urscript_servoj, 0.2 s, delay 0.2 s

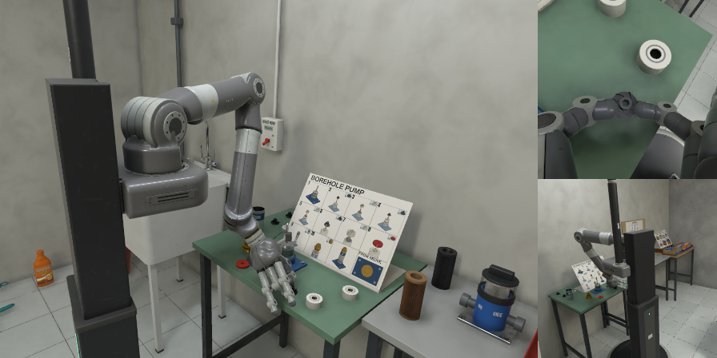R joints -28 75 -14 133 52 -52 143, 412 -106 18, 40 -51 -76, -72 -69 8, 19, tips 0 -24 156, 30 116 165, 0 19 158, -30 116 165. Torso joints 936. Base. Camera -174 -838 659, 53 79 -30, 84 -55 4
servoj([-0.4937, 1.3101, -0.2399, 2.3272, 0.9109, -0.9077, 2.4891])
rq_move(223)
set_thumb([0.000, -0.024, 0.156])
set_index([0.030, 0.116, 0.165])
set_middle([0.000, 0.019, 0.158])
set_ring([-0.030, 0.116, 0.165])
set_torso([0.936])
set_base([0.000, 0.000, 0.0000])

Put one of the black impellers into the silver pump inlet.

rq_move(238)
set_thumb([0.000, -0.018, 0.158])
set_index([0.030, 0.124, 0.157])
set_middle([0.000, 0.014, 0.160])
set_ring([-0.030, 0.124, 0.157])
set_base([0.000, 0.000, 0.0002])
